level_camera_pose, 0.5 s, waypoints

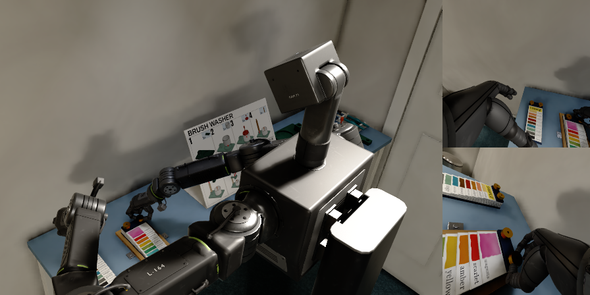R -187 1114 1113, 0 100 0, -99 0 12, 9, tips 13 24 91, 16 54 92, 5 37 59, -8 35 51, -18 34 46. L -276 826 805, 25 81 53, 97 -18 -18, 81, tips 12 11 103, 20 -89 104, 5 -90 106, -8 -34 55, -18 -33 50. Base. Camera 1157, 5 58 81, 100 -8 0
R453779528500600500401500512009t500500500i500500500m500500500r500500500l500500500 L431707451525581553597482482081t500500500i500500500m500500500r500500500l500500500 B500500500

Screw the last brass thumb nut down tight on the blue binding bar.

R453779528500600500401500512015t498497499i502504500r500500499l500500499 Lt500499500
